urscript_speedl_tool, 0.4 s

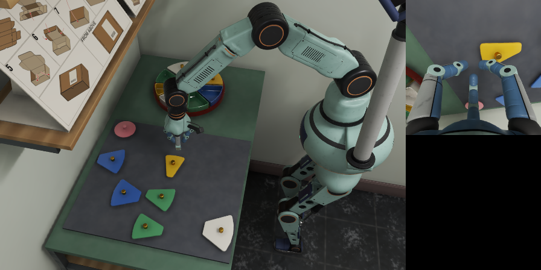R -90 1098 888, 0 100 0, -85 0 -52, 23, tips 0 -20 146, 16 10 147, -17 10 147. Base. Camera 1177, 0 77 64, 100 0 0

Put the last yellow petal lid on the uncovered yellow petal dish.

speedl(in_tool([0.088, 0.098, 0.031, 0.00, 0.01, 0.44]), a=5)
rq_move(213)
set_thumb([0.000, 0.000, 0.000])
set_index([0.000, 0.000, 0.000])
set_middle([0.000, 0.000, 0.000])
set_base([0.000, 0.000, 0.000])
